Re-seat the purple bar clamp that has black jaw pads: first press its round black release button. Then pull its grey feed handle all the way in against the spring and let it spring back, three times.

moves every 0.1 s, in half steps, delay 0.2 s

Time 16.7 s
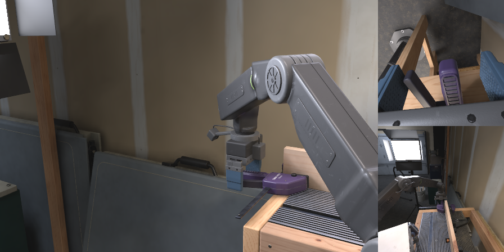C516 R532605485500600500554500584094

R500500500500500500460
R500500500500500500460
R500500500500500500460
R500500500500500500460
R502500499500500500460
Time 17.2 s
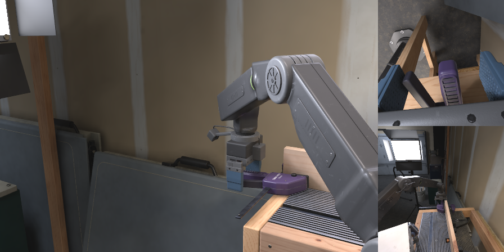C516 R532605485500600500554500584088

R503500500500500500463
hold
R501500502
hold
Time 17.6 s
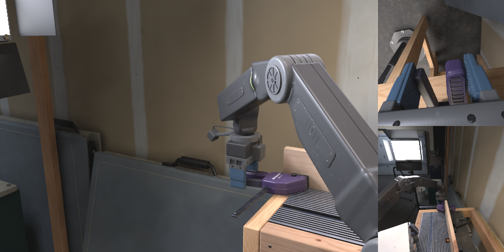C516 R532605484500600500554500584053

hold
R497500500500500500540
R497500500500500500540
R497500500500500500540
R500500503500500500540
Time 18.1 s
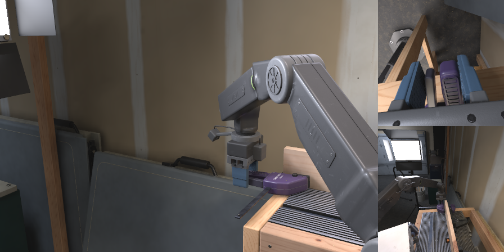C516 R532605485500600500554500584042

hold
hold
hold
hold
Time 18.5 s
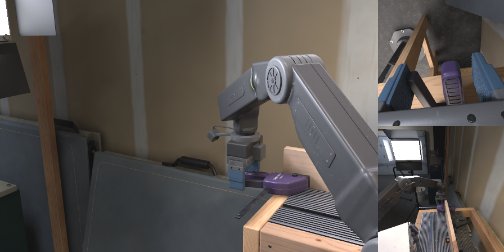C516 R532605484500600499554500584079

R500500500500500500460
R500500500500500500460
R500500500500500500460
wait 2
R500500500502500499460
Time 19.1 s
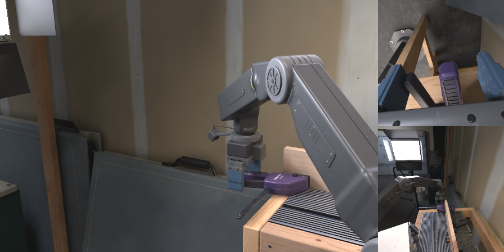C516 R532605485500600500554500584087

R501500502502500499464
hold
R504500502
hold
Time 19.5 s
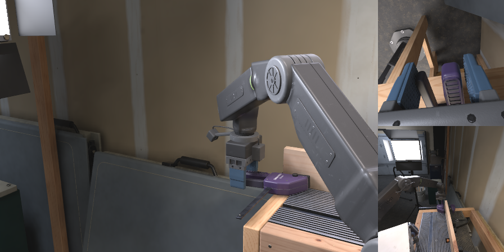C516 R531605484500600500554500584052

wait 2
R502500499500500500540
R502500499500500500540
R502500499500500500540
R503500500500500500540
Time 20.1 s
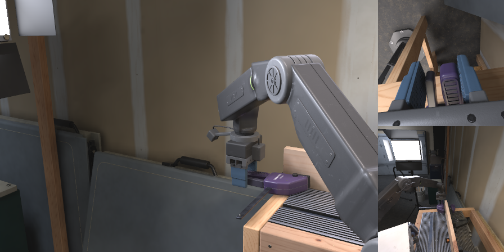C516 R531605485500600500554500584042

R504500502500500500530
hold
hold
hold
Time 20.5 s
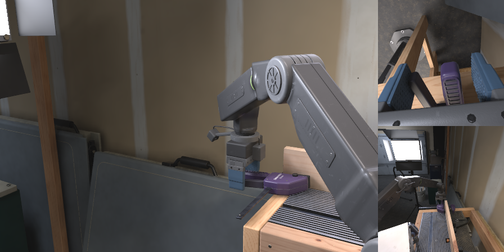C516 R532605484500600500554500584078

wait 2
R500500500500500500460
R500500500500500500460
R500500500500500500460
hold
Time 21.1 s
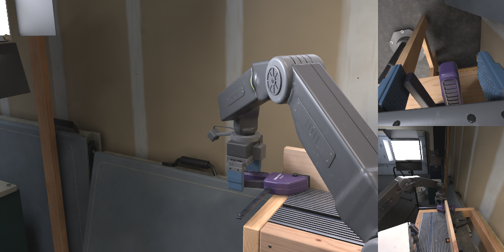C516 R532605485500600500554500584088

R500500500500500500460
R500500500500500500462
hold
hold
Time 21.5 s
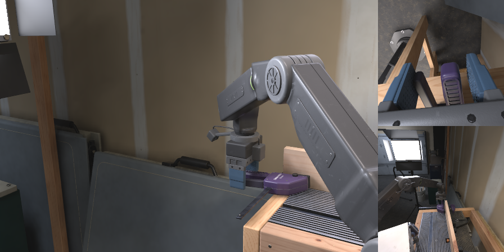C516 R531605484500600500554500584058

hold
R502500499
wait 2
R502500499500500500540
R502500499500500500540
R502500499500500500540
R502500499500500500540
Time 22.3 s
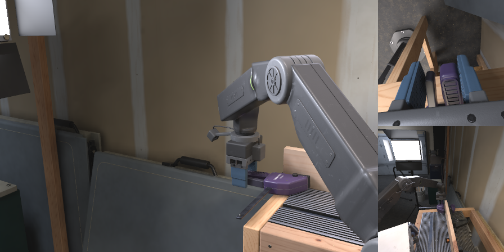C516 R531605485500600500554500584042

R503498500500500500540
R504498502502500499531
hold
hold
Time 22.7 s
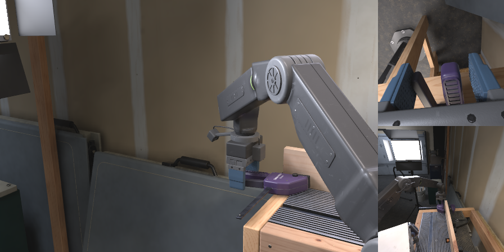C516 R532605484500600500554500584072

hold
hold
R499488498
R499466498
R498438497
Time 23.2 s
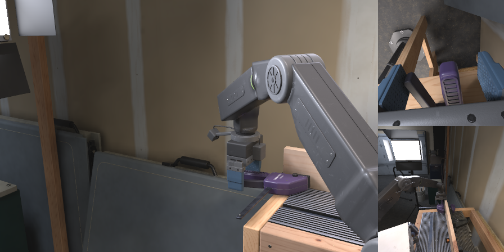C516 R532605485500600500554499584088

R496416495
R495408494
R495416494
R496442495
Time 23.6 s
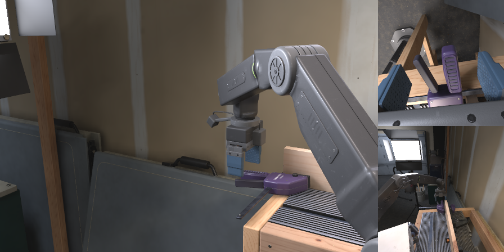C516 R531592484500600501554499584088

R499474498
hold
hold
hold
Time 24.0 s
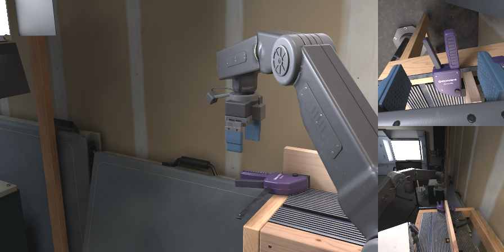C516 R531580483500600500554499584088

hold
hold
hold
hold
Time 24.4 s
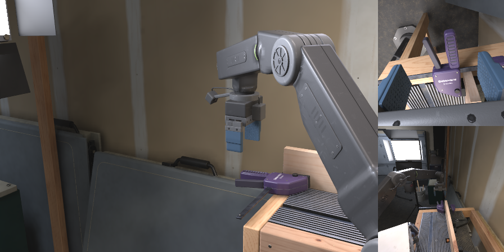C516 R531580483500600500554499584088

hold
hold
hold
hold
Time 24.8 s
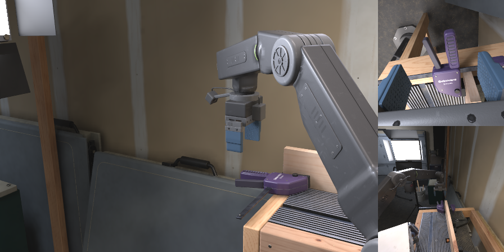C516 R531580483500600500554500584088

done
